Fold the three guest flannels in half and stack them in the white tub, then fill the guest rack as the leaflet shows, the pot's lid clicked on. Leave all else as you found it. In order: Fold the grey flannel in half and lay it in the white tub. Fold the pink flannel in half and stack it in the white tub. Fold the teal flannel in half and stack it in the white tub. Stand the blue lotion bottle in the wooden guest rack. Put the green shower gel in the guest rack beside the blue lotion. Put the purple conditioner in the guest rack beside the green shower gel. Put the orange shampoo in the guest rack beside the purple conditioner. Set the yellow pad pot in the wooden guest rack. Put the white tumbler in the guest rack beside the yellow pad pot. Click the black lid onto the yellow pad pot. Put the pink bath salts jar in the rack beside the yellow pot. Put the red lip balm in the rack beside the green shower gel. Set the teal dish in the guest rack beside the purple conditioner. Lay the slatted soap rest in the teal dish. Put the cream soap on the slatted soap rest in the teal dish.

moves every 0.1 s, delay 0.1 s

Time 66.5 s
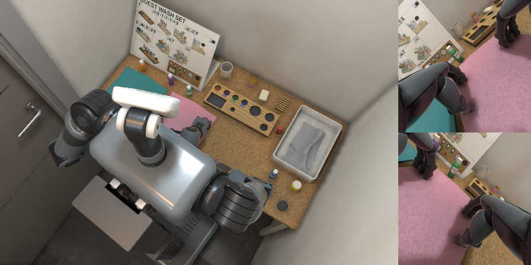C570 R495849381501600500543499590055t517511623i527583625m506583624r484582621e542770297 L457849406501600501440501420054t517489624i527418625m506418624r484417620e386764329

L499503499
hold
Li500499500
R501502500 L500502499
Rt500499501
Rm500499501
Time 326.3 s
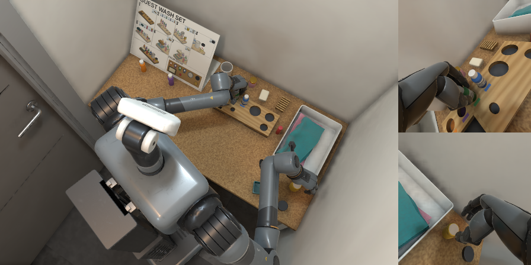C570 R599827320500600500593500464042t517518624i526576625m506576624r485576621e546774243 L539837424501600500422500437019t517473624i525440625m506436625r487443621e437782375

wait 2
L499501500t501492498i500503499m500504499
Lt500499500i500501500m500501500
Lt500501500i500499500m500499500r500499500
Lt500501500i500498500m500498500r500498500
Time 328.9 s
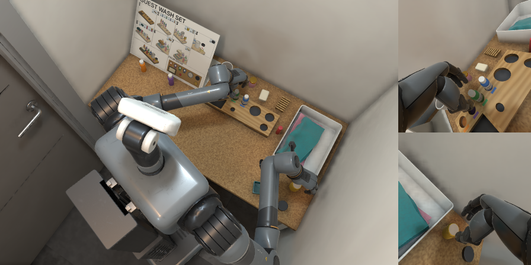C570 R599827320500600500593500464042t517518624i526576625m506576624r485576621e546774243 L535821424500600500422500438044t517484624i526423625m506423624r485423621e430781377

L462498502
L460500502500502500500
L459500503500503500500
L460500503
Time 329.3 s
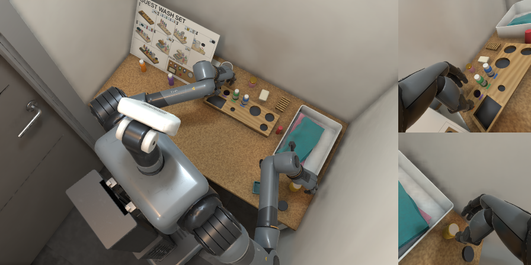C570 R599827320500600500593500464042t517518624i526576625m506576624r485576621e546774243 L518820425501600501420501440044t517484624i526423625m506423624r485423621e414779374

L460501503499502500500
L459501503499502501500
L460501505500502501500
L461502508500503500500
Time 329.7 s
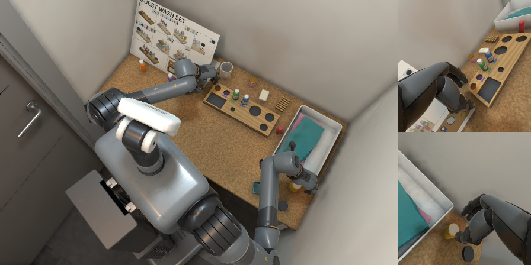C570 R599827320500600500593500464042t517518624i526576625m506576624r485576621e546774243 L500820427500600500418500443044t517484624i526423625m506423624r485423621e399774371

L463503513499503500500
L464504517499502500500
L465505520500502500500
L465506522500503500500
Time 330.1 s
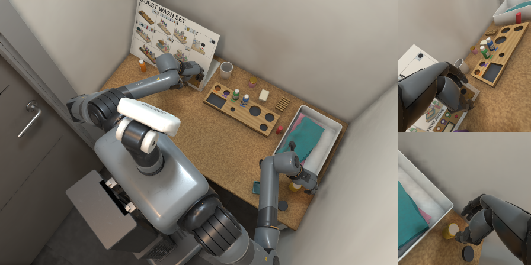C570 R599827320500600500593500464042t517518624i526576625m506576624r485576621e546774243 L486821431501600500416501446044t517484624i526423625m506423624r485423621e390768370

L466506522500503501500
L467505521500502501500
L470504519500502500500
L474503516500502500500
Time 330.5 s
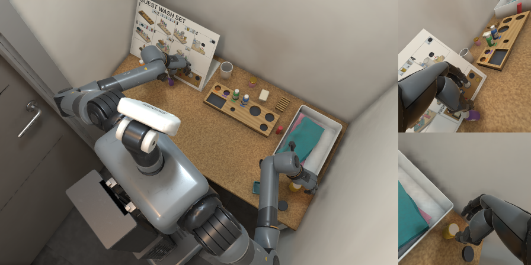C570 R599827320500600500593500464042t517518624i526576625m506576624r485576621e546774243 L470823442500600500414500450044t517484624i526423625m506423624r485423621e382758373

L481502512
L488502508500501500500
L495501504
hold
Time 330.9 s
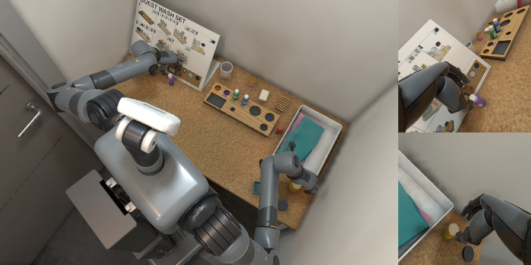C570 R599827320500600500593500464042t517518624i526576625m506576624r485576621e546774243 L463824447501600500412501452044t517484624i526423625m506423624r485423621e380755374

hold
hold
L500504498
L499509498
L499513498
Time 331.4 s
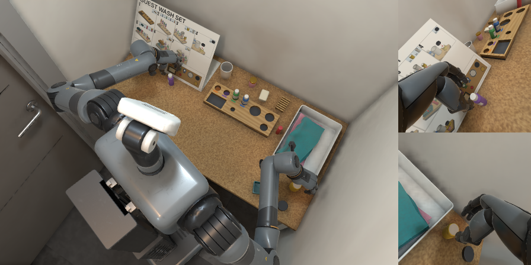C570 R599827320500600500593500464042t517518624i526576625m506576624r485576621e546774243 L462826446501600500412501452044t517484624i526423625m506423624r485423621e380756374

L500516498
L500518499
L500518499
L500518500
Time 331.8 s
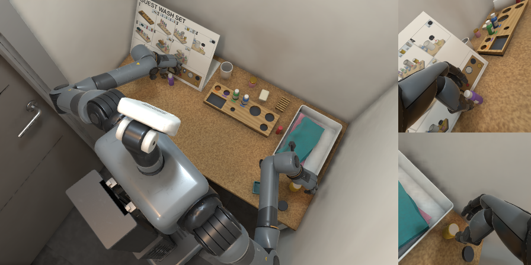C570 R599827320500600500593500464042t517518624i526576625m506576624r485576621e546774243 L462833446501600500412501452044t517484624i526423625m506423624r485423621e382758373

L501517500
L500513500
L500509499
L500504499
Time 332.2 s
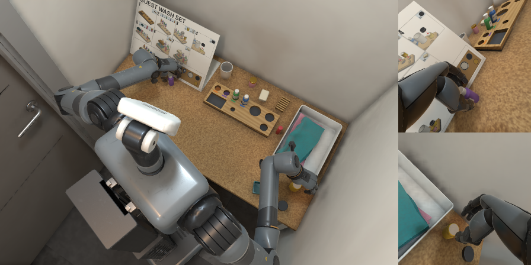C570 R599827320500600500593500464042t517518624i526576625m506576624r485576621e546774243 L462839446501600500413501452044t517484624i526423625m506423624r485423621e384761373

hold
hold
hold
Lt500494500i499505500m500505500r500505500
hold
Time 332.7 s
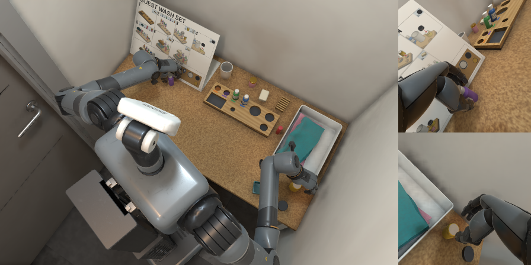C570 R599827320500600500593500464042t517518624i526576625m506576624r485576621e546774243 L462840446501600500413501452042t517483624i526424625m506424624r485424621e384761373

L500500500i499506500r500505500
Lt500495500i499506500m500505500r500505500
Lt500495500i499506500r500505500
Lt500495500i499506500m500504501r500505500
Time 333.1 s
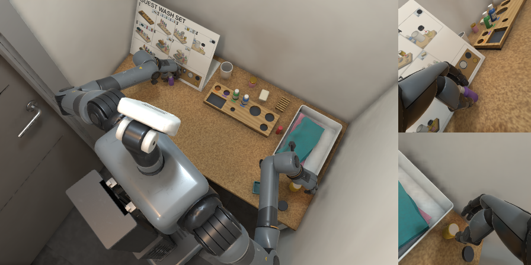C570 R599827320500600500593500464042t517518624i526576625m506576624r485576621e546774243 L462840446501600500413501452028t517476624i525432625m506430624r485431621e384761373

Lt500495500i499506500m500505501r500505500
Lt500495500i499506500m500505500r500505500
Lt500500499i500501499m500506499r500506500
Lt501495499i500503499m500502499r501507500
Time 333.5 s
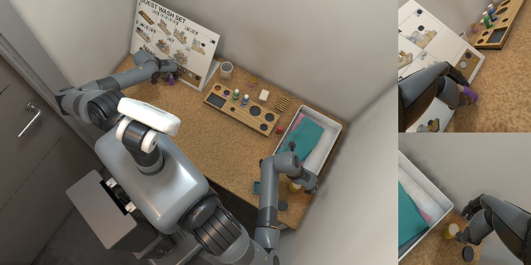C570 R599827320500600500593500464042t517518624i526576625m506576624r485576621e546774243 L462840446501600500413501452022t516474624i525436625m506435625r486437621e384761373

Lt501489497i500506498m500502499
Lt502483496i499509498m500503499
Lt501487497i499507498
Lm500504498
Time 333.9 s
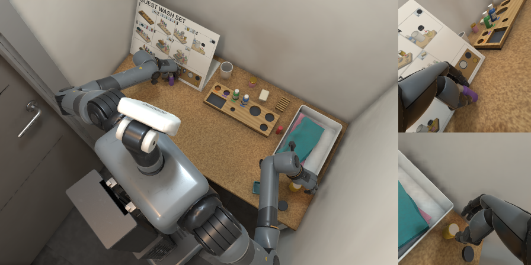C570 R599827320500600500593500464042t517518624i526576625m506576624r485576621e546774243 L462840446501600500413501452020t517472624i525437625m506434625r486442621e384761373

Lt501488497i499508498
hold
Lt502487497
L500497500
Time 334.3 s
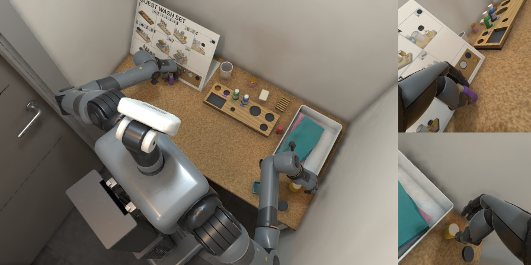C570 R599827320500600500593500464042t517518624i526576625m506576624r485576621e546774243 L462840446501600500413501452020t516472624i525437625m506434625r486442621e384761373

L501491499t502486496
L502485498500499500500i499509497
L503480497500498500500m500505498
L508480494500497500500t502486496
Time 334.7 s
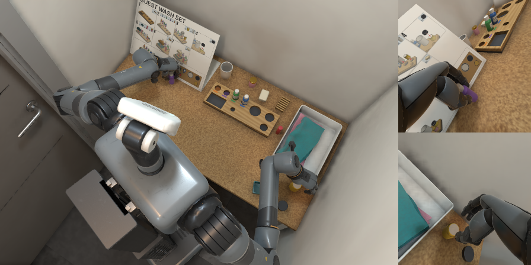C570 R599827320500600500593500464042t517518624i526576625m506576624r485576621e546774243 L463834445501600500413501450020t516472623i525437625m506434625r486442621e382760372

L516482491500495500500
L522487488500492500500
L528492486500490500500t502484496i499510497
L532496484500489500500
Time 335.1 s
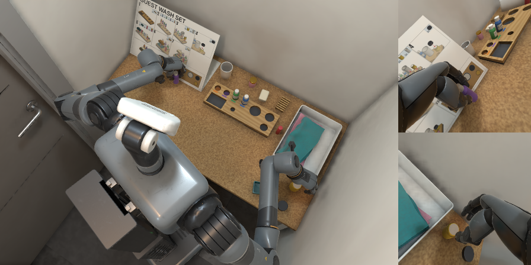C570 R599827320500600500593500464042t517518624i526576625m506576624r485576621e546774243 L472828440501600500419501441020t516472623i525437625m506434624r486442621e386766368

L534498483500489500500
L534498483500489501500
L534498483500489500500
L534499483500489500500
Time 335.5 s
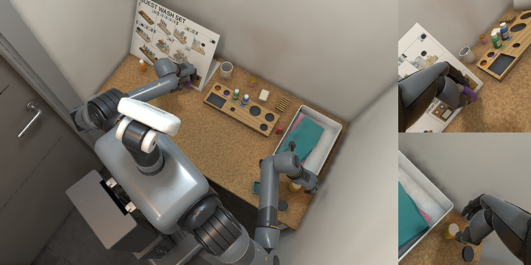C570 R599827320500600500593500464042t517518624i526576625m506576624r485576621e546774243 L485828434500600500429500430020t516472624i525437625m506434624r486442621e394774363

L534499484500489500500
L535499487501489500500
L535500491501489500500
L535501495500490500500
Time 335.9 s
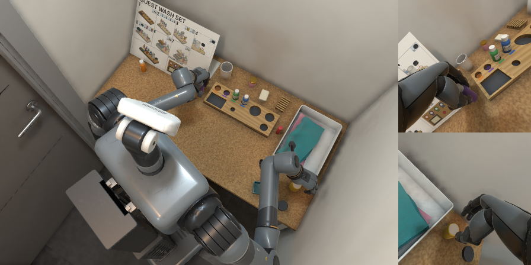C570 R599827320500600500593500464042t517518624i526576625m506576624r485576621e546774243 L501828427501600500444501417020t516472624i525437625m506434624r486442621e412784357

L536502500500491500500
L536503503500492500500
L537503505500492500500e536502511
L534503505500492500500e530498518
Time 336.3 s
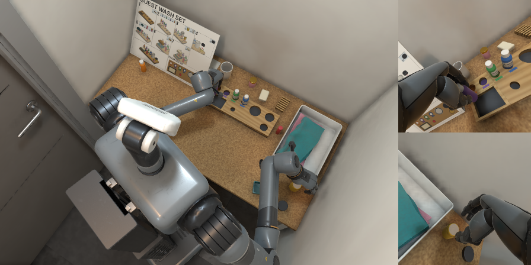C570 R599827320500600500593500464042t517518624i526576625m506576624r485576621e546774243 L515829428501600499454500411020t516472624i525437625m506434624r486442621e425786359

L529502505501493500500e525497518
L522501505501494500500e521497512
L516500503500496500500e517498506
L510500501500498500500
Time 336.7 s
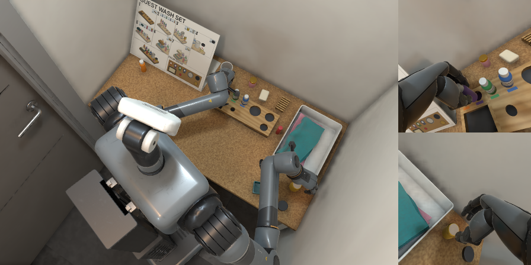C570 R599827320500600500593500464042t517518624i526576625m506576624r485576621e546774243 L527830430500600500463500407020t516472624i525437625m506434624r486442621e436785365

hold
hold
hold
hold
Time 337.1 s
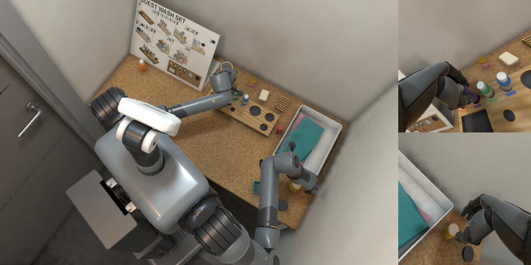C570 R599827320500600500593500464042t517518624i526576625m506576624r485576621e546774243 L529830430500600500464500407020t516472624i525437625m506434624r486442621e439785366

hold
L500501500
L499502501
L499503500
L499504500
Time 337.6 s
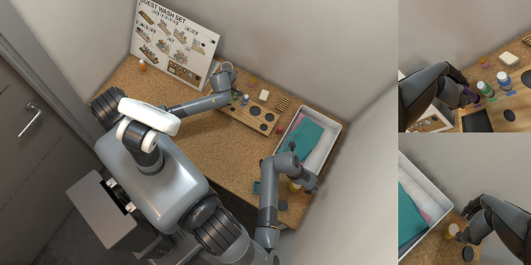C570 R599827320500600500593500464042t517518624i526576625m506576624r485576621e546774243 L529830430500600500464500407020t516472624i525437625m506434624r486442621e439785366

L500505500
L500506500
L500506500
L500505500
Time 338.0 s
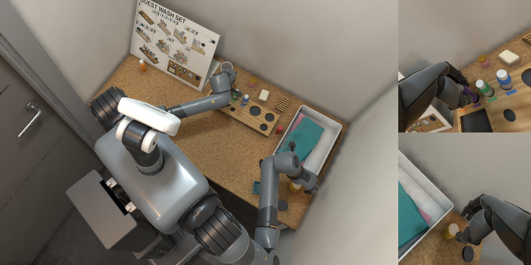C570 R599827320500600500593500464042t517518624i526576625m506576624r485576621e546774243 L528833430500600500464500407020t516472624i525437625m506434624r486442621e439785366

L500505500
L500505500e497499505
L500506500e497499506
L499506500
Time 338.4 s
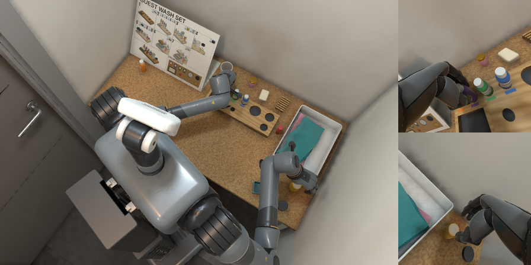C570 R599827320500600500593500464042t517518624i526576625m506576624r485576621e546774243 L528835430500600500464500407020t516472624i525437625m506434624r486442621e439785366

L500505499
L500504500
L500503500
L500502500
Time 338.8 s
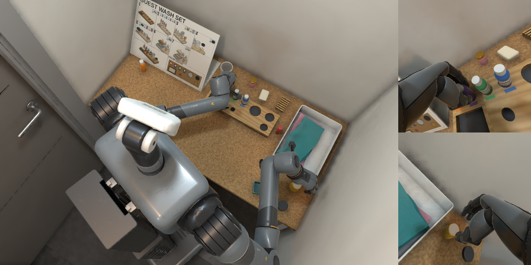C570 R599827320500600500593500464042t517518624i526576625m506576624r485576621e546774243 L528837430500600500464500407020t516472624i525437625m506434624r486442621e439785367

hold
hold
Lt501489497i499507498m500503499
Lt500498500i500502500m500501500
Lt500501500i500499500m500499500r500499500
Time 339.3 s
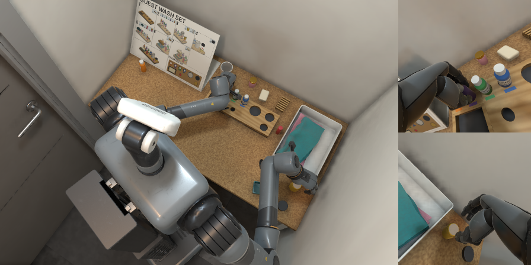C570 R599827320500600500593500464042t517518624i526576625m506576624r485576621e546774243 L528838430500600500464500407020t516472624i525437625m506434624r486442621e439785367

Lt500501500i500498500m500498500r500498500
L500501500t500501500i500498500m500498500r500497500
Lt500502500i500497500m500497500r500497500
Lt501506500i501492500m500494500r499491500
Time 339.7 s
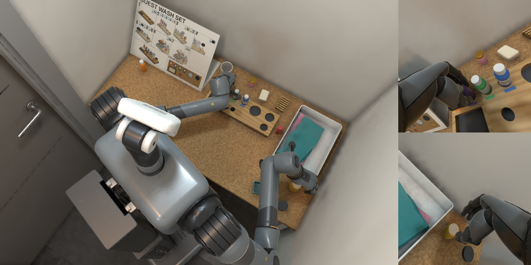C570 R599827320500600500593500464042t517518624i526576625m506576624r485576621e546774243 L528838430500600500464500407024t516474624i525435625m506432625r486440621e439785367

Lt501510500i501489500m500490500r499485500
Lt501508500m500493500
Lr499490500
Lt500501500
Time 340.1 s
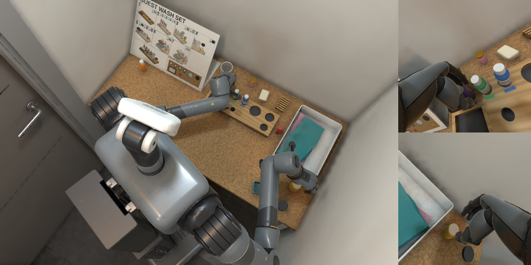C570 R599827320500600500593500464042t517518624i526576625m506576624r485576621e546774243 L528838430500600500464500407042t517482624i526425625m506424625r485427621e439785367

hold
hold
hold
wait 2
L500493500
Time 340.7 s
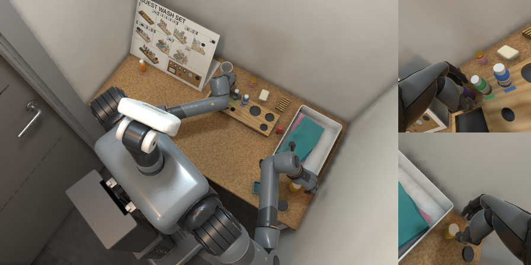C570 R599827320500600500593500464042t517518624i526576625m506576624r485576621e546774243 L528838430500600500464500407044t517484624i526423625m506423625r485423621e439785367

L500485500
L499477500
L498472499
L494470498
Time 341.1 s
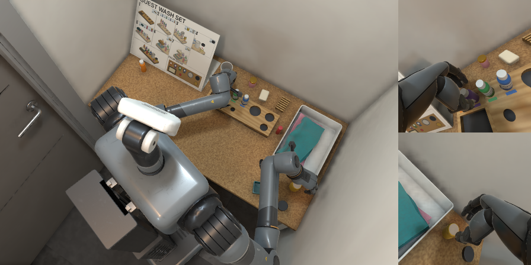C570 R599827320500600500593500464042t517518624i526576625m506576624r485576621e546774243 L528829430501600500464500407044t517483624i526423625m506423625r485423621e438785367

L488473496500501500500
L479481492500502500500
L472490488500503500500
L466496486499504500500e465500489
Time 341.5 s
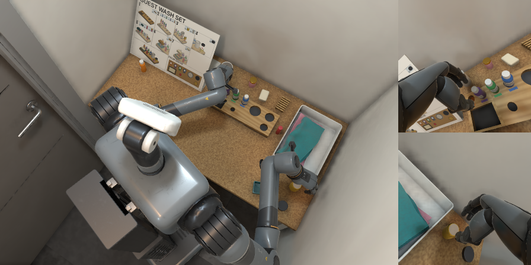C570 R599827320500600500593500464042t517518624i526576625m506576624r485576621e546774243 L522820428501600500462501407044t517483624i526423625m506423625r485423621e433785365

L463499486499504500500e462498488
L463500490500504501500e463496487
L463501495500504501500e464493488
L462501502500504500500e465491491
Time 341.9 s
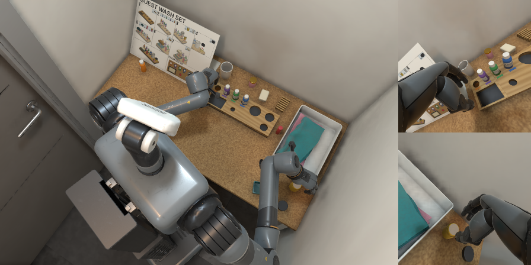C570 R599827320500600500593500464042t517518624i526576625m506576624r485576621e546774243 L504820422500600500456501410044t517483624i526423625m506423625r485423621e413784358

L462502508499503500500e467490494
L462501513499503500500
L463501515500504500500
L463501516500504500500
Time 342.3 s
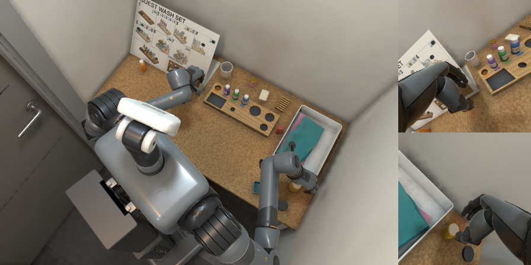C570 R599827320500600500593500464042t517518624i526576625m506576624r485576621e546774243 L487820427501600500451501413044t517483624i526423625m506423625r485423621e400779357

L462502516500503500500
L462501516500503500500
L462501516500504500500
L462502516500504500500
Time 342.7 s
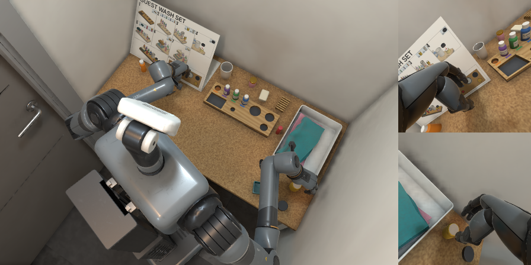C570 R599827320500600500593500464042t517518624i526576625m506576624r485576621e546774243 L471821434501600500446501416044t517483624i526423625m506423625r485423621e388771356

L462502517500503501500
L463502518500503501500
L464502518500503500500
L466502520
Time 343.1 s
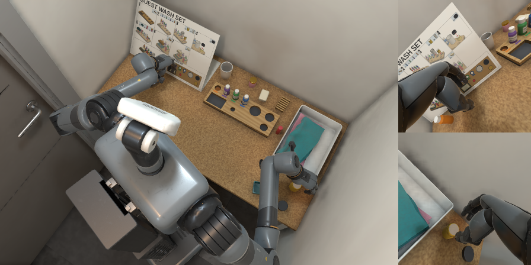C570 R599827320500600500593500464042t517518624i526576625m506576624r485576621e546774243 L455822442500600500441500419044t517483624i526423625m506423625r485423621e379763357

L466503523
L467504524
L467504524
L467503524
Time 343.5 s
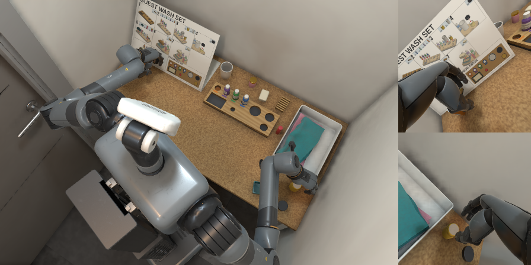C570 R599827320500600500593500464042t517518624i526576625m506576624r485576621e546774243 L441823452501600500441500419044t517483624i526423625m506423625r485423621e375756361

L468503524
L472503521500500500500
L476502518
L482501513
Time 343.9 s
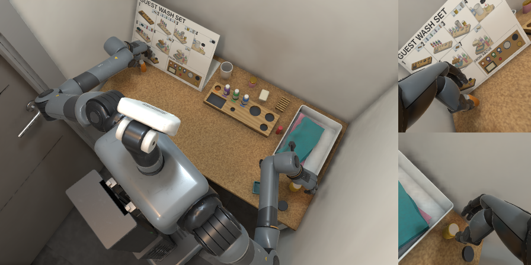C570 R599827320500600500593500464042t517518624i526576625m506576624r485576621e546774243 L428824461501600500441500419044t517483624i526423625m506423625r485423621e373751366

L489501509
L495501504
hold
hold
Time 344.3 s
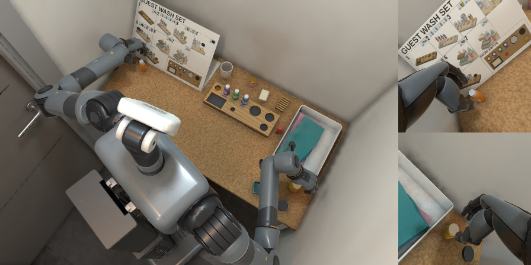C570 R599827320500600500593500464042t517518624i526576625m506576624r485576621e546774243 L425824464501600500441501419044t517483624i526423625m506423625r485423621e373750368

L502503500
L505508501
L506512501
L505516501
L503518501
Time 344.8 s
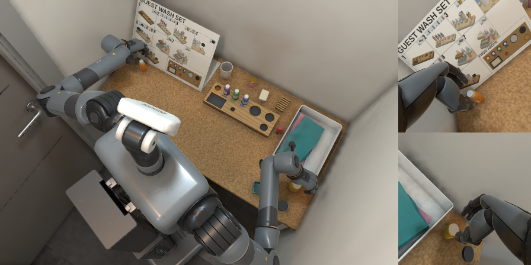C570 R599827320500600500593500464042t517518624i526576625m506576624r485576621e546774243 L427828464501600500441500419044t517483624i526423625m506423625r485423621e375752369

L501518500
L500518499
L500518499
L500514500
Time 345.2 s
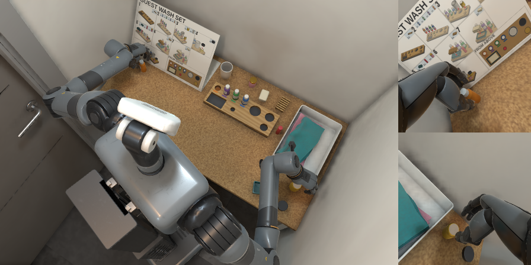C570 R599827320500600500593500464042t517518624i526576625m506576624r485576621e546774243 L428837464501600500441500419044t517483624i526423625m506423625r485423621e378756369

L500509500
hold
hold
L500500500
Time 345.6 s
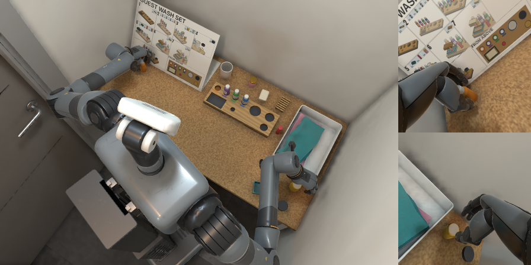C570 R599827320500600500593500464042t517518624i526576625m506576624r485576621e546774243 L428840464501600500441500419044t517483624i526423625m506423625r485423621e379757370

hold
Lt500496500i500504500m500503500r500503500
Lt500494500i499506500m500505500r500505500
Lt500494500i499507500m500505500r500505500
Lt500495500i499507500m500505500r500506500
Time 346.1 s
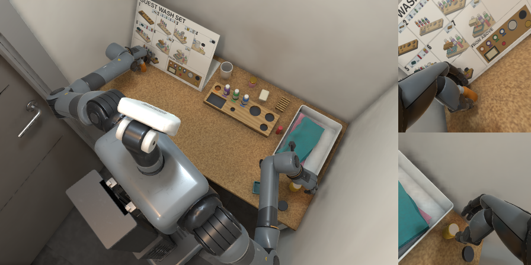C570 R599827320500600500593500464042t517518624i526576625m506576624r485576621e546774243 L428840464501600500441500419036t517479624i526428625m506427625r485426621e379758370

Lt500495500i499507500m500505500r500506500
Lt500495500i499507500m500505500r500506500
Lt500495500i499507500m500505500r501506500
Lt500495500i499507500m500505500r501506500
